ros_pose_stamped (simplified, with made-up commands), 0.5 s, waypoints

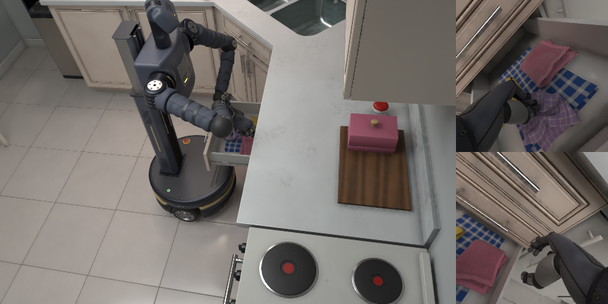R 405 -71 692, 7 0 -100, 100 1 7, 44, tips 15 17 125, 24 76 126, 6 76 125, -10 40 66, -22 40 59. L 291 129 503, -9 2 -100, -98 17 9, 0, tips 15 -41 125, 24 -50 126, 6 -52 126, -10 -43 56, -22 -42 51. Base. Camera 765 -1379 2196, -22 60 -77, 97 21 -11
right_pose: {position: {x: 0.4049, y: -0.0713, z: 0.6922}, orientation: {x: 0.705, y: 0.709, z: 0.024, w: 0.028}}
right_gripper: {position: 0.0439}
right_thumb: {thumb_x: 0.0153, thumb_y: 0.0173, thumb_z: 0.1248}
right_index: {index_x: 0.0238, index_y: 0.0765, index_z: 0.1258}
right_middle: {middle_x: 0.0061, middle_y: 0.0758, middle_z: 0.1254}
right_ring: {ring_x: -0.0097, ring_y: 0.0399, ring_z: 0.0658}
right_little: {little_x: -0.0216, little_y: 0.0396, little_z: 0.0594}
left_pose: {position: {x: 0.2909, y: 0.1294, z: 0.5034}, orientation: {x: 0.644, y: -0.764, z: -0.036, w: 0.029}}
left_gripper: {position: 0.0000}
left_thumb: {thumb_x: 0.0154, thumb_y: -0.0411, thumb_z: 0.1251}
left_index: {index_x: 0.0243, index_y: -0.0497, index_z: 0.1255}
left_middle: {middle_x: 0.0058, middle_y: -0.0516, middle_z: 0.1261}
left_ring: {ring_x: -0.0102, ring_y: -0.0426, ring_z: 0.0558}
left_little: {little_x: -0.0219, little_y: -0.0418, little_z: 0.0509}
base: {forward: 0.0000, left: 0.0000, turn_left: 0.000}

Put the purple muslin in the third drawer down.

right_gripper: {position: 0.0438}
right_thumb: {thumb_x: 0.0154, thumb_y: 0.0174, thumb_z: 0.1248}
right_index: {index_x: 0.0237, index_y: 0.0766, index_z: 0.1257}
right_middle: {middle_x: 0.0061, middle_y: 0.0759, middle_z: 0.1254}
right_ring: {ring_x: -0.0097, ring_y: 0.0398, ring_z: 0.0658}
right_little: {little_x: -0.0213, little_y: 0.0396, little_z: 0.0590}
left_pose: {position: {x: 0.3010, y: 0.1229, z: 0.5095}, orientation: {x: 0.562, y: -0.826, z: -0.026, w: 0.022}}
left_thumb: {thumb_x: 0.0228, thumb_y: -0.0887, thumb_z: 0.0930}
left_index: {index_x: 0.0163, index_y: -0.0266, index_z: 0.1126}
left_middle: {middle_x: 0.0038, middle_y: -0.0266, middle_z: 0.1092}
left_ring: {ring_x: -0.0104, ring_y: -0.0428, ring_z: 0.0555}
left_little: {little_x: -0.0213, little_y: -0.0411, little_z: 0.0512}
